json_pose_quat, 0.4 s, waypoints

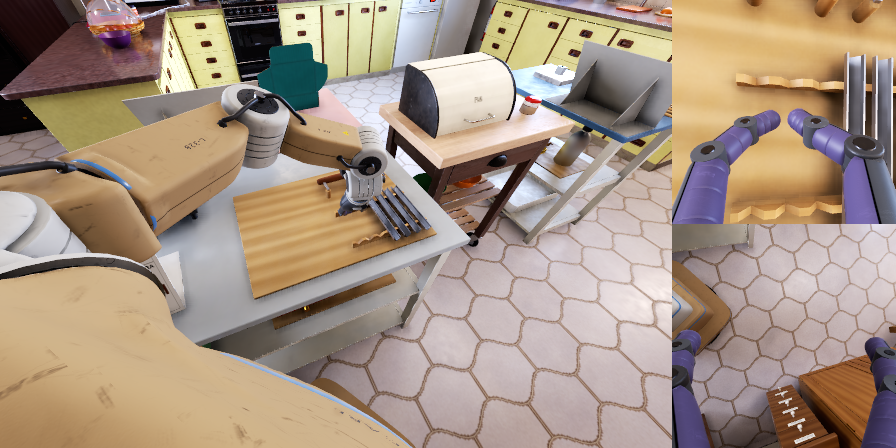R 248 -379 432, 42 11 -90, 64 -74 21, 126, tips 0 -74 146, 0 74 147. L 552 304 68, 40 31 -86, 85 -48 22, 5, tips 0 11 146, 0 -10 147. Base. Head 34 49. Camera 84 42 611, 54 37 -75, 56 -83 0
{"right": {"position": [0.248, -0.379, 0.432], "rotation": [0.026, 0.905, 0.362, 0.221], "gripper": 0.126, "thumb": [0.000, -0.074, 0.146], "index": [0.000, 0.074, 0.147]}, "left": {"position": [0.552, 0.304, 0.068], "rotation": [0.028, -0.819, -0.509, -0.263], "gripper": 0.005, "thumb": [0.000, 0.011, 0.146], "index": [0.000, -0.010, 0.147]}, "base": [0.000, 0.000, 0.000], "head": [0.600, 0.850]}

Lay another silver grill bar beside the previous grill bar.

{"right": {"position": [0.247, -0.379, 0.433], "rotation": [0.026, 0.905, 0.362, 0.220]}, "left": {"position": [0.551, 0.304, 0.068], "index": [0.000, -0.011, 0.147]}, "base": [0.034, -0.025, -0.063]}
